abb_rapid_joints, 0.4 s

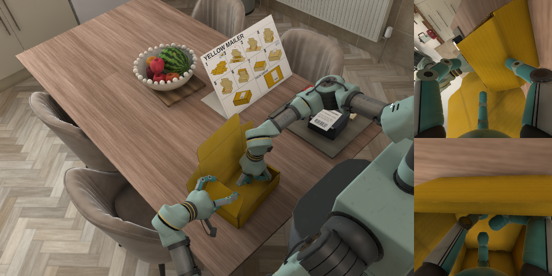R joints 74 16 -100 94 -135 84 83, 477 -7 18, 9 10 -99, -90 43 -3, 11, tips 0 3 146, 17 10 108, -16 9 108. L joints 21 38 -13 106 -114 96 96, 447 153 139, 10 -87 -49, -6 49 -87, 89, tips 0 54 146, 45 -26 146, -46 -26 147. Torso joints 361. Base. Camera -47 526 1127, 54 -38 -75, -66 -75 -9
T_ROB_R: MoveAbsJ [74.0,16.5,-99.6,93.8,-135.0,84.0,82.9], vmax, fine, tool0;
T_ROB_R: g_MoveTo 11.4;
T_ROB_R: Set_thumb [0.0,2.9,146.2];
T_ROB_R: Set_index [16.7,9.7,108.4];
T_ROB_R: Set_middle [-16.2,9.5,107.9];
T_ROB_L: MoveAbsJ [20.9,37.6,-13.0,105.6,-113.6,96.0,96.2], vmax, fine, tool0;
T_ROB_L: g_MoveTo 89.5;
T_ROB_L: Set_thumb [0.0,53.6,146.5];
T_ROB_L: Set_index [45.0,-26.3,146.5];
T_ROB_L: Set_middle [-45.5,-26.2,146.6];
Set_torso [361.2];
Set_base [0.0,0.0,0.0];

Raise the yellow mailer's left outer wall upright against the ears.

T_ROB_R: MoveAbsJ [72.2,16.0,-100.3,92.2,-135.7,82.7,82.8], vmax, fine, tool0;
T_ROB_R: g_MoveTo 25.9;
T_ROB_R: Set_thumb [0.0,-25.2,156.2];
T_ROB_R: Set_index [16.8,9.7,108.3];
T_ROB_R: Set_middle [-16.3,9.6,107.8];
T_ROB_L: MoveAbsJ [20.6,37.6,-13.1,104.3,-113.1,95.7,94.7], vmax, fine, tool0;
T_ROB_L: g_MoveTo 72.0;
T_ROB_L: Set_thumb [0.0,59.3,146.6];
T_ROB_L: Set_index [29.8,-17.2,136.9];
T_ROB_L: Set_middle [-30.2,-17.2,136.9];
